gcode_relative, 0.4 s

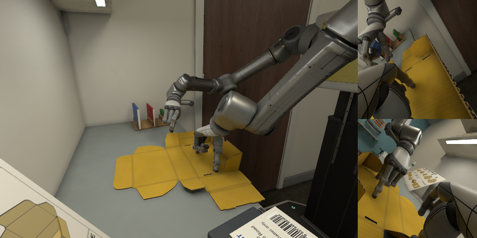R 710 -209 61, 34 42 -84, 25 83 51, 24, tips 15 24 122, 17 80 123, 7 47 80, -11 44 71. L 636 -42 14, 9 -1 -100, -12 99 -2, 72, tips 9 10 132, 16 -111 134, 7 -47 80, -11 -44 71. Base. Camera 892 441 343, -30 -90 -32, -95 32 -2

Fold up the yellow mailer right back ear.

T1 G91 G1 X3.2 Y-18.3 Z-15.7 A-4.6 B2.0 C0.0 S24.0
T1 M100 (thumb) -0.3 -2.3 0.5
T2 G91 G1 X0.0 Y0.0 Z0.0 A0.0 B0.0 C0.0 S57.3
